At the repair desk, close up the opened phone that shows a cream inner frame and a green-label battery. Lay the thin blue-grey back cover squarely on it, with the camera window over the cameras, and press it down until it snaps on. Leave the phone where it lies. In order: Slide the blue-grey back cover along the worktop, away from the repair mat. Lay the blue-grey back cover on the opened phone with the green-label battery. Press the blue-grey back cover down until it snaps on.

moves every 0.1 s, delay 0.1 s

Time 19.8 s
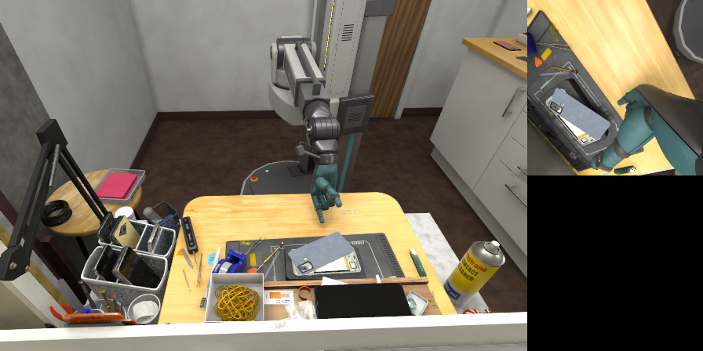C540 R543650390526534410476593528065t515490622i516603619m506537587r491531578l481533574e538607454

R489494491503478525500l501500498
R489496491503477525500
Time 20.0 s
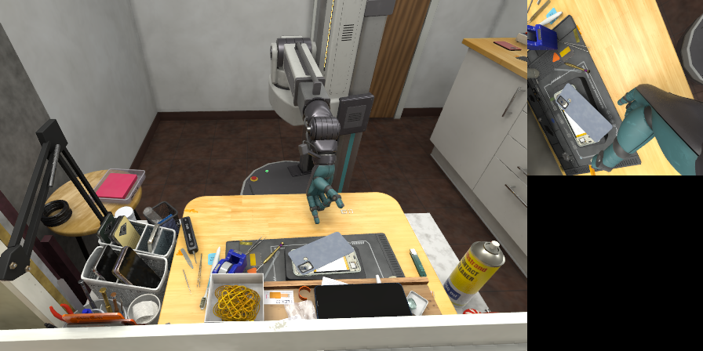C540 R541649388533540414457587524065t515490622i516603619m506537587r491532578l481532572e537605452

R490498492502478525500
R490499492502478525500
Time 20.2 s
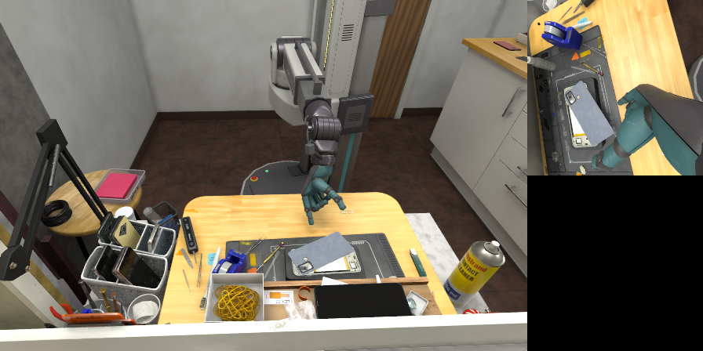C540 R539649386539549422438577517065t515490622i516603619m506537587r491532578l481532571e537604449

R491501491502478525500
R490503491502478525500
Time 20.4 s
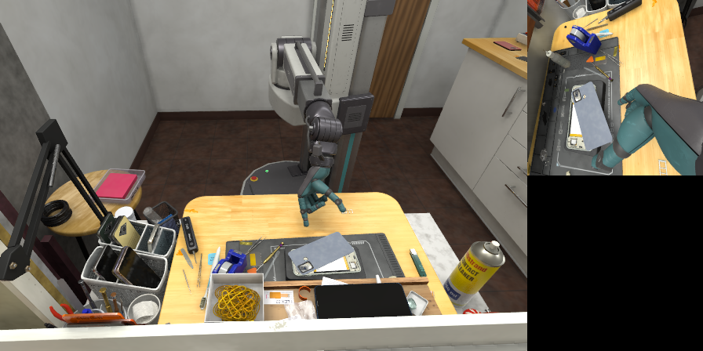C540 R537649385541557429423564507065t515490622i516603619m506537587r491532578l481532571e538604447

R491505492502478525500
R491507492502477525500
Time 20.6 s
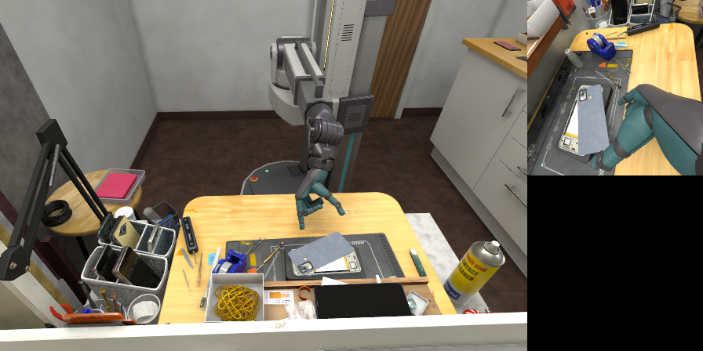C540 R535650383541566437413548494065t515490622i516603619m506537587r491532578l481532571e538605445

R492509491502477525500
R491509492502478525500
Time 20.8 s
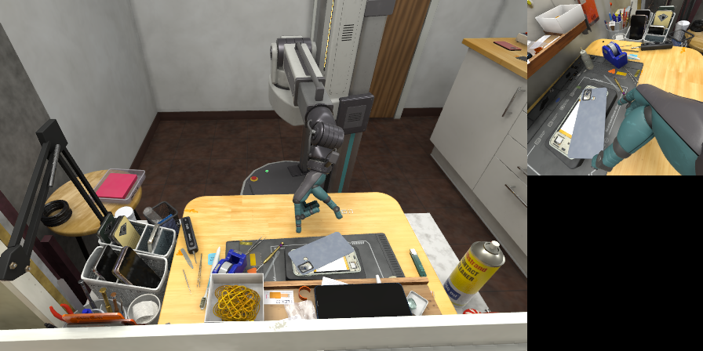C540 R534652382538574445408532479065t515490622i516603619m506537587r491532578l481532571e538607443

R493508494502482521500
R495506496501487515500
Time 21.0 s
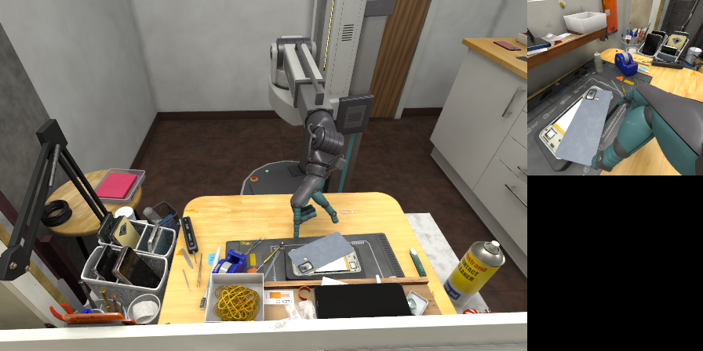C540 R532654380532582452408515464065t515490622i516603619m506537587r491532578l481532571e538610442

R497503497500493508500
hold
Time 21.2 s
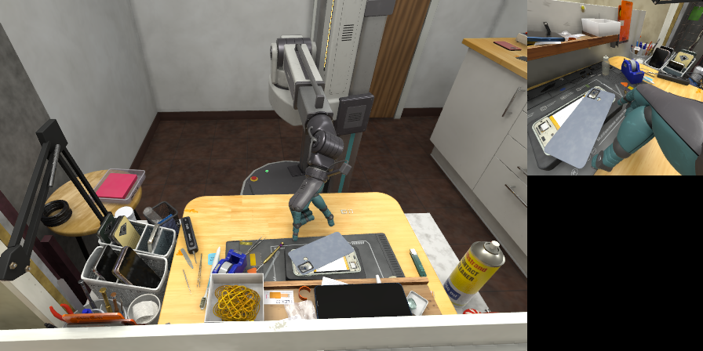C540 R531656379526586457411504455065t515490622i516603619m506537587r491532578l481532571e538612442

hold
R499499501
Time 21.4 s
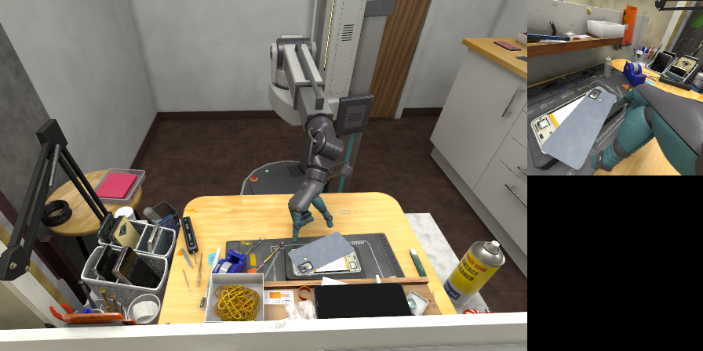C540 R530656378525587457412502453065t515490622i516603619m506537587r491532578l481532571e538612441

hold
R502503499
R504507497
